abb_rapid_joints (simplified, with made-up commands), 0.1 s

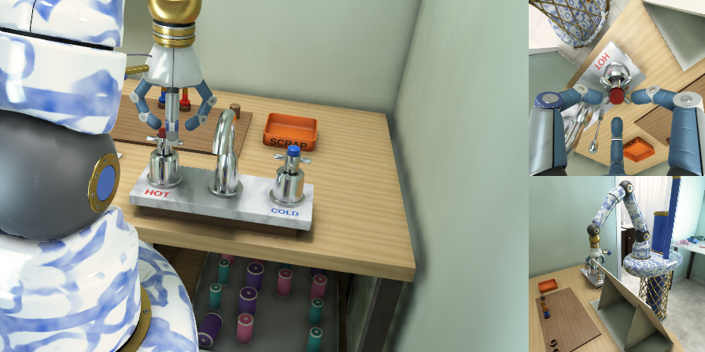R joints 8 20 9 118 -4 42 -9, 454 -1 978, 0 1 -100, 97 23 0, 44, tips 0 -30 132, 26 15 132, -26 15 132. Torso joints 582. Base. Camera -282 -191 1372, 85 4 -52, 11 -99 10
MoveAbsJ [8.4,20.3,9.4,117.8,-4.4,42.1,-9.4], v10, fine, tool0;
g_MoveTo 43.8;
Set_thumb [0.0,-29.6,132.3];
Set_index [25.8,14.9,132.5];
Set_middle [-26.2,15.2,132.4];
Set_torso [581.6];
Set_base [0.0,0.0,0.0];

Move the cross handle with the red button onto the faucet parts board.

MoveAbsJ [8.0,22.7,8.9,119.0,-5.1,38.5,-8.5], v150, fine, tool0;
g_MoveTo 43.9;
Set_index [25.5,15.3,132.6];
Set_middle [-25.5,15.4,132.6];
Set_base [0.1,0.1,0.0];
